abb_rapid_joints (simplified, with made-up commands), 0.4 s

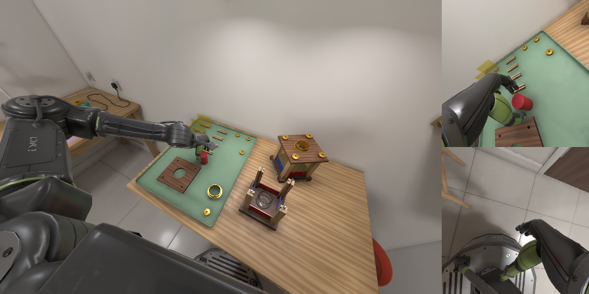R joints -35 13 -3 41 -92 9 -135, -64 -311 445, 37 52 -77, -37 -67 -64, 96, tips 15 -12 123, 21 106 124, 4 106 125, -13 107 122, -28 104 102. L joints 95 59 -117 120 41 -56 79, 464 235 919, -1 0 -100, -100 2 1, 55, tips 15 -12 124, 24 -82 126, 6 -82 125, -10 -40 66, -21 -39 60. Torso joints 457. Base. Head 19 48. Camera 94 26 1425, 63 22 -74, 32 -95 0
T_ROB_R: MoveAbsJ [-35.0,13.3,-3.5,40.8,-92.1,8.7,-135.0], v10, fine, tool0;
T_ROB_R: g_MoveTo 96.0;
T_ROB_R: Set_thumb [15.0,-12.0,123.1];
T_ROB_R: Set_index [21.1,105.7,124.2];
T_ROB_R: Set_middle [4.0,106.4,125.3];
T_ROB_R: Set_ring [-12.5,106.7,121.6];
T_ROB_R: Set_little [-28.1,104.4,102.2];
T_ROB_L: MoveAbsJ [95.2,59.5,-117.3,120.4,41.5,-56.2,79.5], v10, fine, tool0;
T_ROB_L: g_MoveTo 55.0;
T_ROB_L: Set_thumb [15.2,-11.7,124.2];
T_ROB_L: Set_index [23.8,-81.6,125.6];
T_ROB_L: Set_middle [6.3,-81.8,125.2];
T_ROB_L: Set_ring [-10.0,-40.1,66.4];
T_ROB_L: Set_little [-21.3,-38.8,59.7];
Set_torso [457.3];
Set_base [0.0,0.0,0.0];
Set_head [18.8,48.0];

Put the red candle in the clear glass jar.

T_ROB_R: Set_index [21.1,105.6,124.3];
T_ROB_R: Set_ring [-12.6,106.7,121.6];
T_ROB_L: MoveAbsJ [94.4,59.4,-117.4,120.2,40.4,-55.8,80.0], v20, fine, tool0;
T_ROB_L: g_MoveTo 48.5;
T_ROB_L: Set_thumb [15.2,-17.7,124.2];
T_ROB_L: Set_index [23.8,-76.6,125.6];
T_ROB_L: Set_middle [6.3,-76.8,125.2];
T_ROB_L: Set_ring [-10.1,-40.1,66.5];
T_ROB_L: Set_little [-20.6,-38.8,58.9];
Set_base [0.1,-0.1,0.0];
